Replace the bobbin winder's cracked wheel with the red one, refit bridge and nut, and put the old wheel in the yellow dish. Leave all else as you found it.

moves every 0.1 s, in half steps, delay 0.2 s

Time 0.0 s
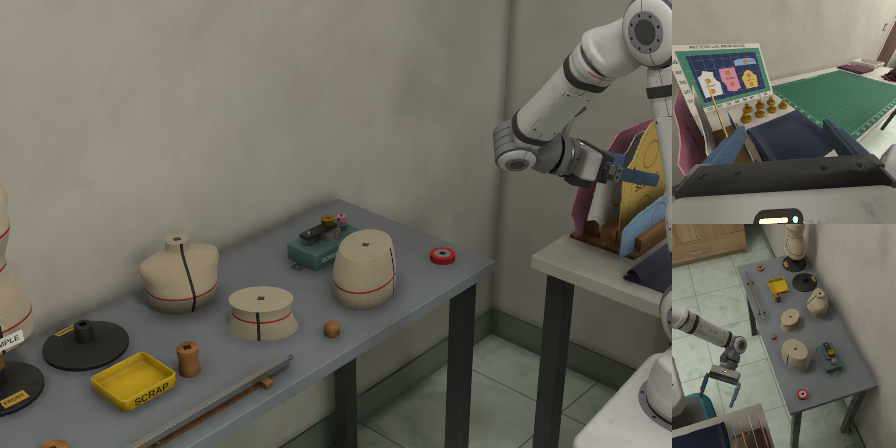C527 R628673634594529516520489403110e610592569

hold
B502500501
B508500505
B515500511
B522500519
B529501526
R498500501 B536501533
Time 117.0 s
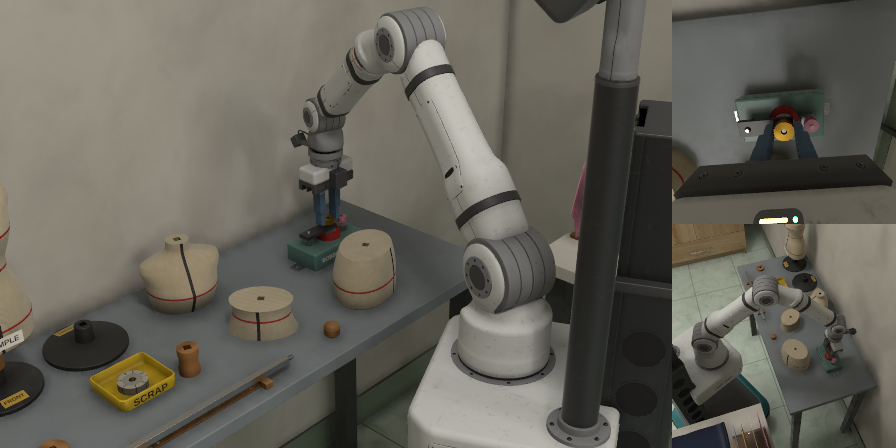C527 R493728703500600500574500567028e529614637

R500500500500500500510
R500500500500500500509
hold
hold
R502498499500482500500
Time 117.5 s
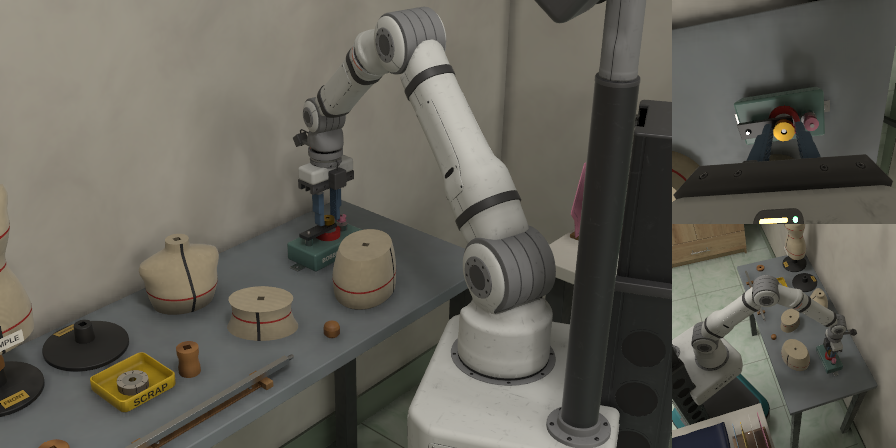C527 R493728703500600500575500566038e529614637

R502498499500440500500
R500500500500404500500
R500500500500390500500
R500500500500390500500
R500500500498390501500
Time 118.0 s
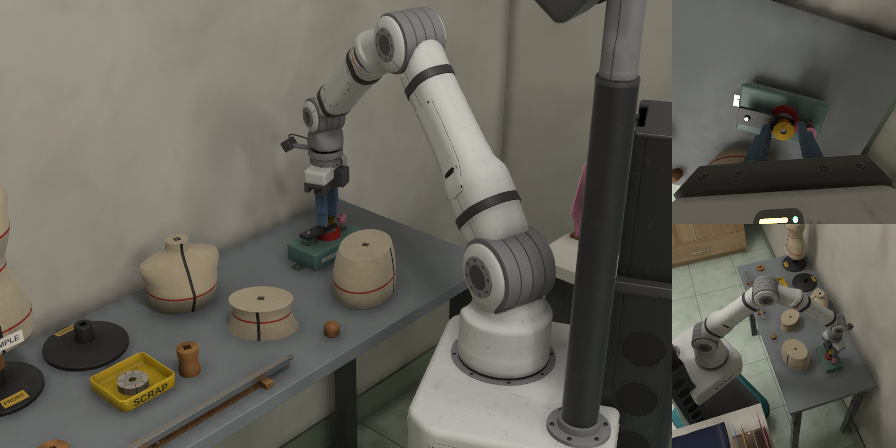C527 R493728703500600500523500597037e528614637

R500500500498390501500
R500500500499390503500
R500498500501390502500
R500498500500388500500
R500500500500388500500
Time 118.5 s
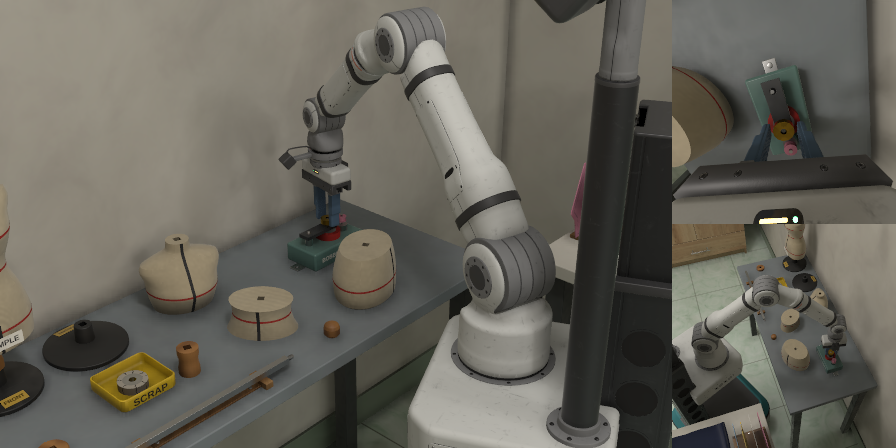C527 R493727703500600500428500569037e529614637

R500500500498390501500
R502500499498390501500
R500500500500390500500
R500500500501390502500
R500498500498390501500
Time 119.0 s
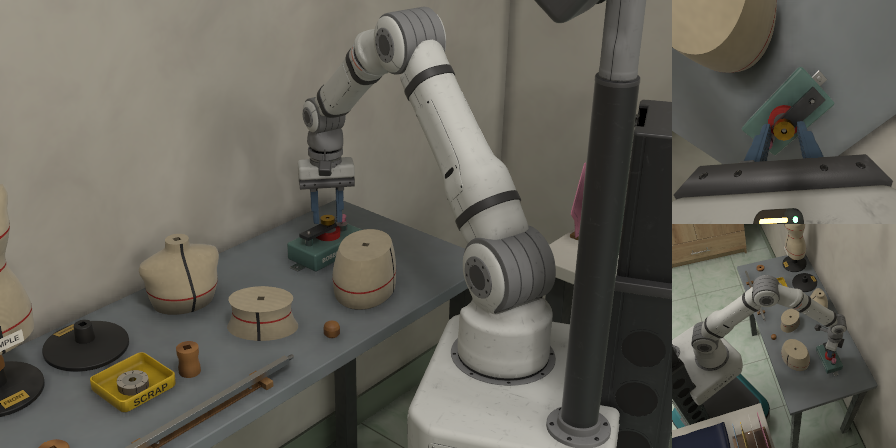C527 R493728703500600500407500462037e528614637

R500500500498390501500
R500500500500388500500
R500500500501388502500
R500498500501390502500
R500500500500390500500
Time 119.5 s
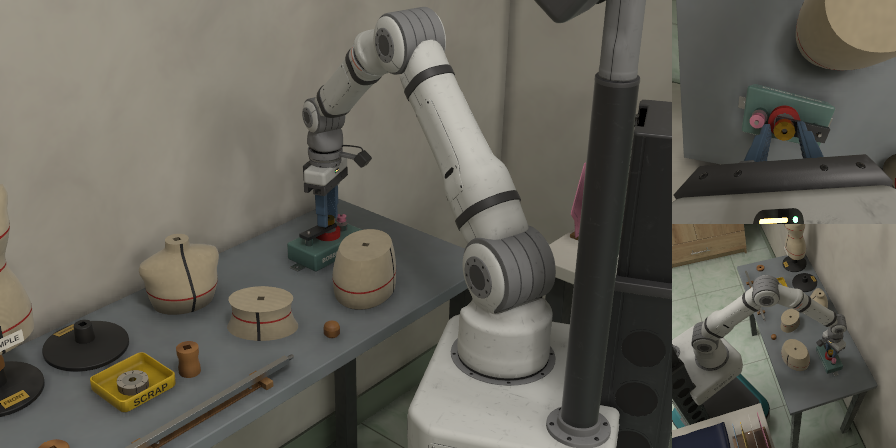C527 R493728703500600500486500401037e528614637

R500500500500390500500
R500500500498390501500
R502500499498390501500
R500500500500406500500
R500498500501448502500
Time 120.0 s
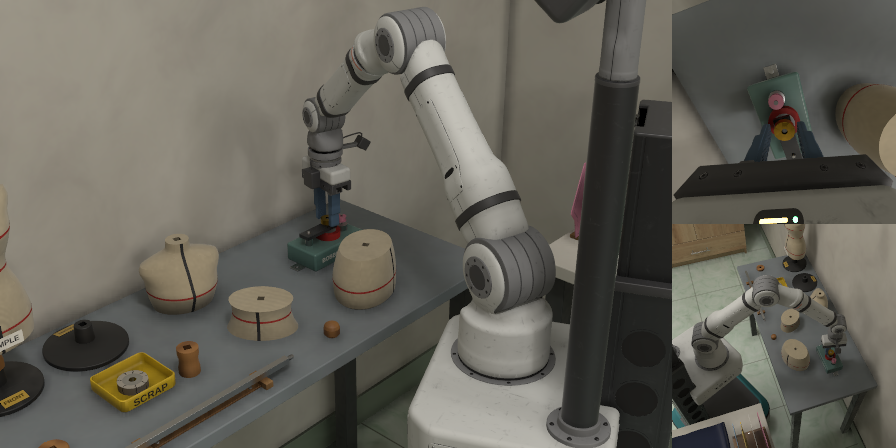C527 R493728703500600500572500430037e528614637

hold
hold
hold
R500500500500500500463
hold
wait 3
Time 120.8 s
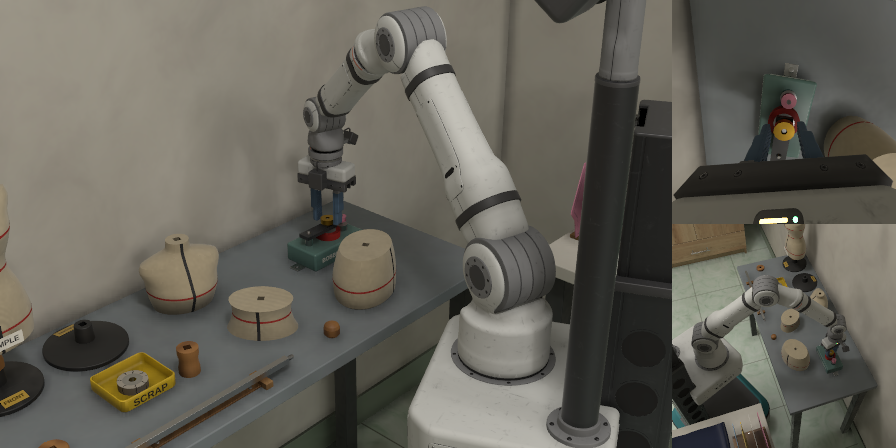C527 R493727703500600500586500449037e529614637

hold
R500500500
hold
R500500500500518500500
R500500500499560498500
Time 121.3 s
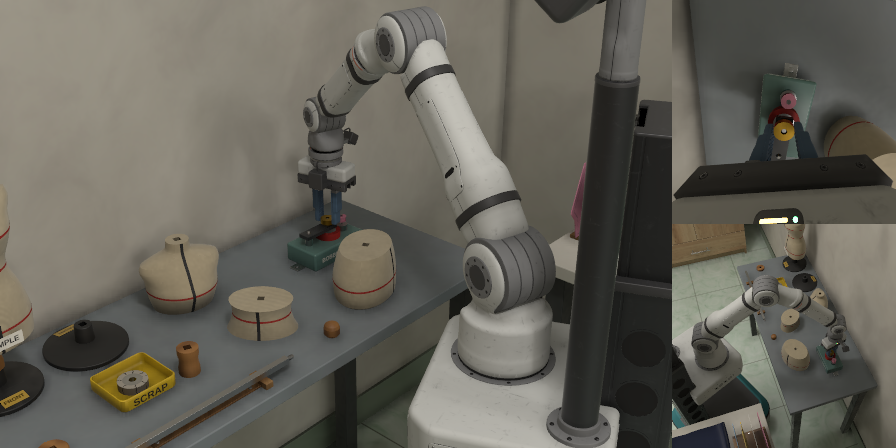C527 R493727703500600500586500449028e529614637

R500500500501596497500
R500500500501608497500
R500500500500610500500
R500500500500612500500
R500500500500612500500
